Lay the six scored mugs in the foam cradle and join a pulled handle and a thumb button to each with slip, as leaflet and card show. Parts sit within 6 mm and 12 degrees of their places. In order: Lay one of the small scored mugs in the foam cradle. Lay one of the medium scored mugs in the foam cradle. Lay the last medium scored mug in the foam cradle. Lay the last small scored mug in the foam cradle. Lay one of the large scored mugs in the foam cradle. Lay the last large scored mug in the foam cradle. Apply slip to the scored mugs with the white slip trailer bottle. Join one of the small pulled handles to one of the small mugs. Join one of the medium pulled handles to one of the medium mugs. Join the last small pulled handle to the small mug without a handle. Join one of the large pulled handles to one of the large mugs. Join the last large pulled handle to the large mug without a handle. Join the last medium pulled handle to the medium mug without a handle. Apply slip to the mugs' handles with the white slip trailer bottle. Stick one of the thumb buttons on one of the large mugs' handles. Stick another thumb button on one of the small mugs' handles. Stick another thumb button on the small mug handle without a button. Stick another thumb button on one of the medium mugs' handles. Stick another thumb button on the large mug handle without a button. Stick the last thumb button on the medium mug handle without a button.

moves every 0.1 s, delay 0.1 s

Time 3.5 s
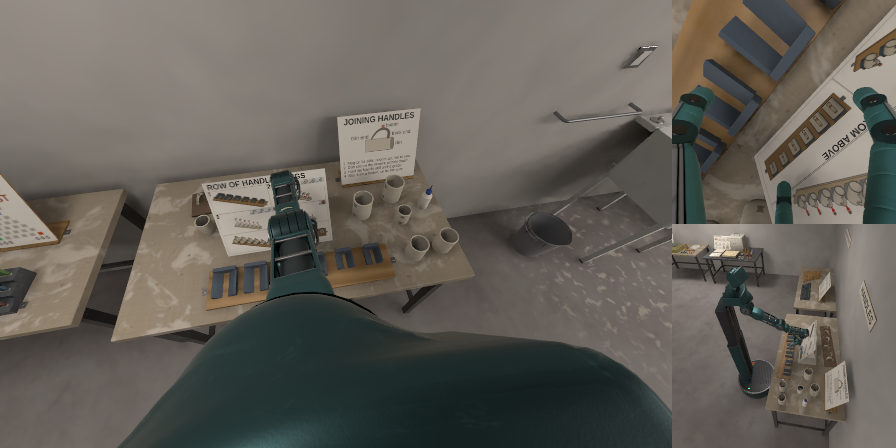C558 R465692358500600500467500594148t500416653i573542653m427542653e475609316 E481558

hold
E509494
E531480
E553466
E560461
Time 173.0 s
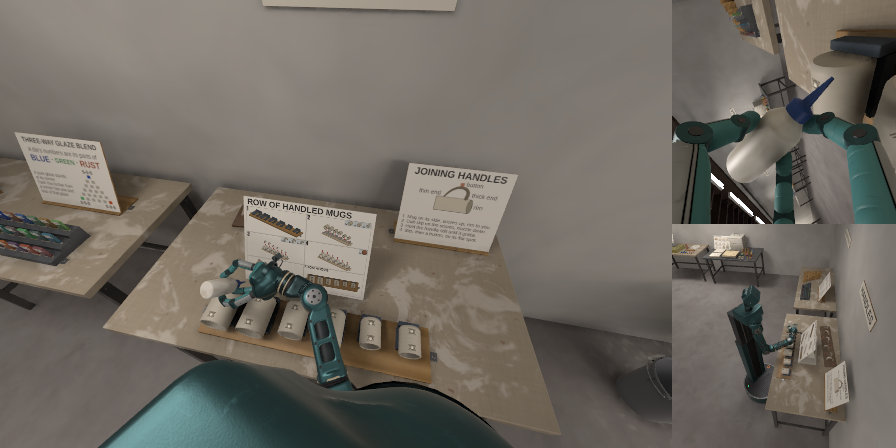C548 R430648329407536499526567431045t500464652i524514651m475514651e504649254 E542548

R554506512513507488500t501519494i489485494m503487497
R533504506508504492500t501519494i489485494m503487497
R511502502t501519494i489485494m503487497
Rt501519494i489485494m503487497
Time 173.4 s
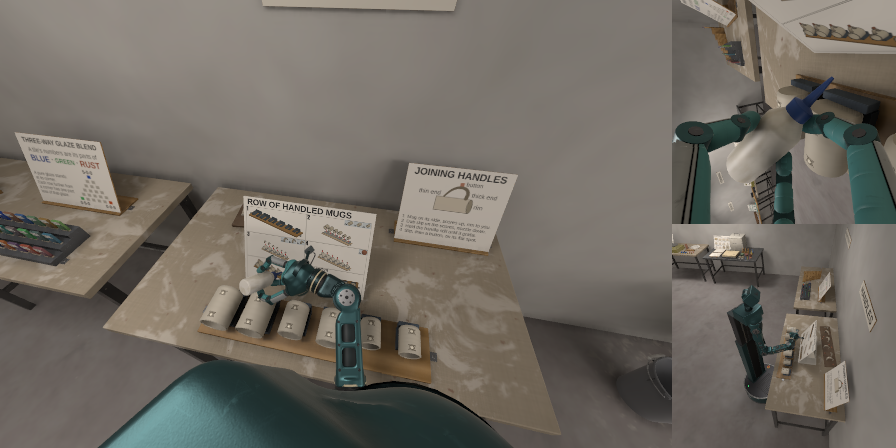C548 R451651334414548515531574440045t500464652i524514652m475514651e507649251 E542548

Rt501519494i489485494m503487497
R504500500500501499500t501519494i489485494m503487497
R525502503505504494500t501519494i489485494m503487497
R548505507509508489500t501519494i489485494m503487497
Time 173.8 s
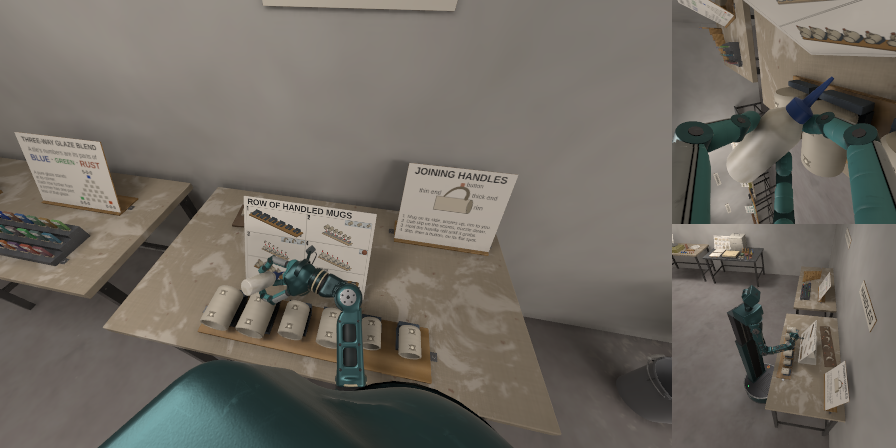C548 R452651334414550515532574441045t500464652i524514652m475514651e507649250 E542548

R559507507510510487500t501519494i489485494m503487497
R560507506510511487500t501519494i489485494m503487497
R560506505510512486500t501519494i489485494m503487497
R559506504509512485500t501519494i489485494m503487497
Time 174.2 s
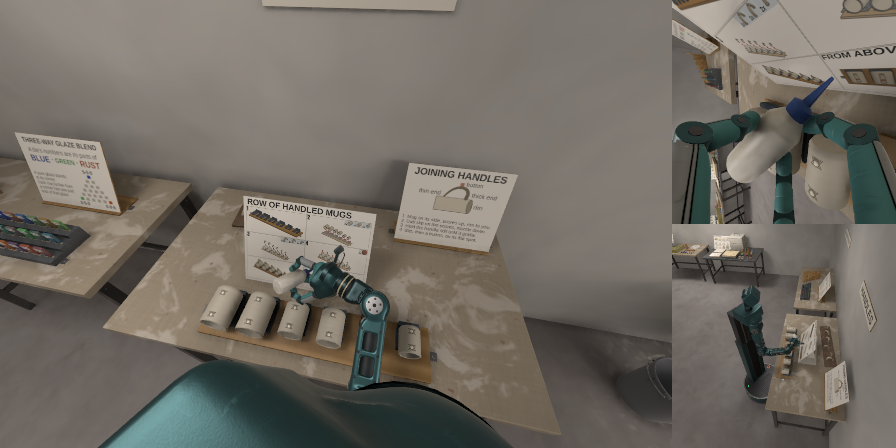C548 R475654338428560535537576447045t500464652i524514652m475514651e508650247 E542548

R560507502509512485500t501519494i489485494m503487497
R560506501509512485500t501519494i489485494m503487497
R560506500508513484500t501519494i489485494m503487497
R559507500507513484500t501519494i489485494m503487497
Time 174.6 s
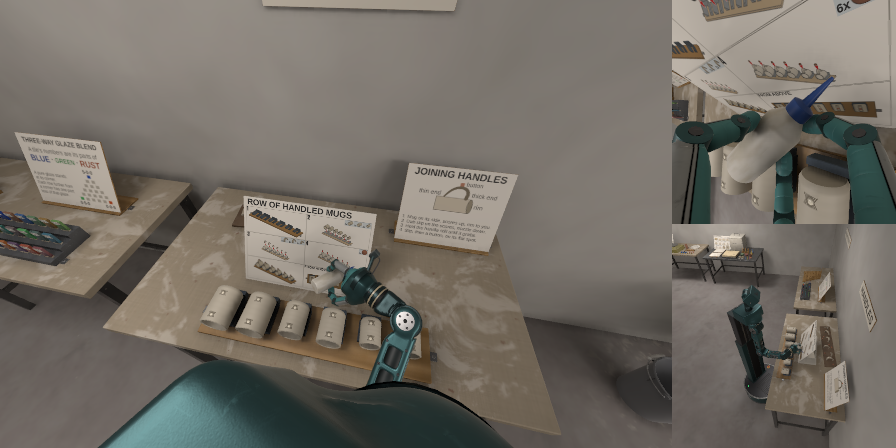C548 R502657339450567555545574450045t500464652i524514652m475514651e508650244 E542548

R559507500507513483500t501519494i489485494m503487497
R559507501507512482500t501519494i489485494m503487497
R560508502507512482500t501519494i489485494m503487497
R560509503508512482500t501519494i489485494m503487497
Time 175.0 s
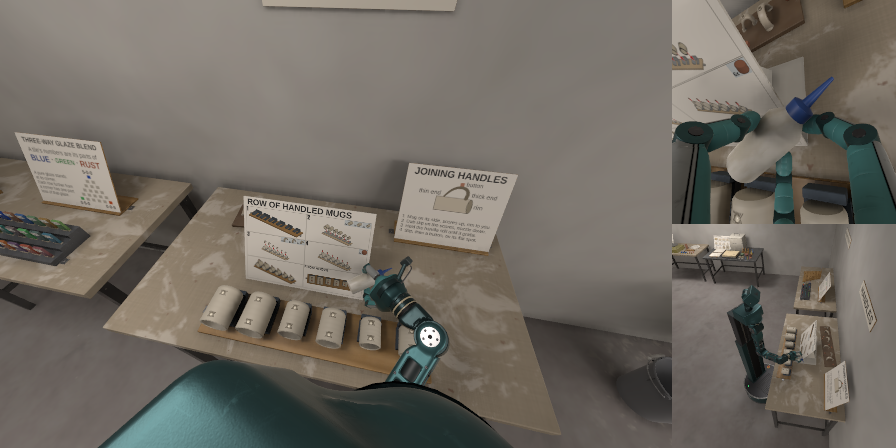C548 R529660340480569570553568449045t500464652i524514652m475515651e508650244 E542548

R560508504507511481500t501519494i489485494m503487497
R559508505506511480500t501519494i489485494m503487497
R559508506506511479500t501519494i489485494m503487497
R559506506505511479500t501519494i489485494m503487497
